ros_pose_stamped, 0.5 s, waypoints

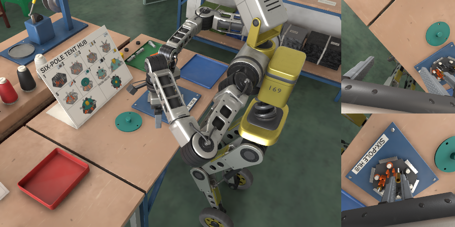R 369 127 104, 0 0 -100, 51 86 0, 13. L 271 377 240, 0 0 -100, 60 -80 0, 110. Base. Camera -110 1018 997, 32 -63 -71, -87 -48 4
right_pose: {position: {x: 0.3693, y: 0.1265, z: 0.1037}, orientation: {x: 0.265, y: 0.964, z: -0.001, w: 0.000}}
right_gripper: {position: 0.0127}
left_pose: {position: {x: 0.2710, y: 0.3769, z: 0.2402}, orientation: {x: 0.948, y: 0.318, z: -0.001, w: 0.001}}
left_gripper: {position: 0.1100}
base: {forward: 0.0000, left: 0.0000, turn_left: 0.000}

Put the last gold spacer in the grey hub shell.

right_pose: {position: {x: 0.3705, y: 0.1259, z: 0.0810}, orientation: {x: 0.265, y: 0.964, z: 0.000, w: 0.000}}
right_gripper: {position: 0.0000}
left_pose: {position: {x: 0.2707, y: 0.3771, z: 0.2403}, orientation: {x: 0.948, y: 0.318, z: 0.000, w: 0.000}}
